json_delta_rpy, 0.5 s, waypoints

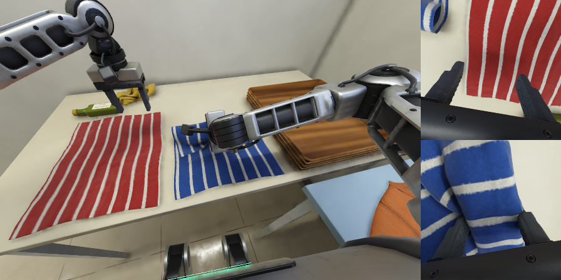R 457 -66 43, 71 6 -70, 70 7 72, 59. L 509 166 133, 0 0 -100, 0 100 0, 71. Base. Head -9 49. Camera 117 -12 389, 65 -10 -75, -15 -99 0

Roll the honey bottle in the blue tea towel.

{"right": {"position": {"x": -1.8, "y": 0.5, "z": -0.1}, "rotation": {"roll": 0.3, "pitch": -2.1, "yaw": 0.0}, "grip": 0.45}, "left": {"position": {"x": 3.8, "y": -5.9, "z": -1.4}, "rotation": {"roll": 0.0, "pitch": 0.0, "yaw": 0.6}}, "base": {"forward": 0.2, "left": 0.0, "turn_left": 0.0}}
